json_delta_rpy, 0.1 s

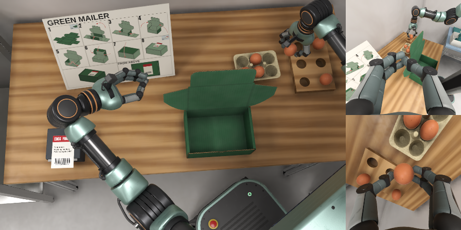R 487 -437 125, 0 0 -100, 100 5 0, 36, tips 0 -27 145, 12 27 147, -12 25 146. L 614 112 393, -5 -91 -41, -100 6 0, 0, tips 0 4 145, 12 -5 146, -12 -4 146. Base. Camera 264 276 1322, 23 -18 -96, -61 -79 0

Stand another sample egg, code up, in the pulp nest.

{"right": {"position": {"x": 10.5, "y": 13.1, "z": -7.3}, "rotation": {"roll": -0.1, "pitch": -0.1, "yaw": -0.8}, "grip": 0.17}}
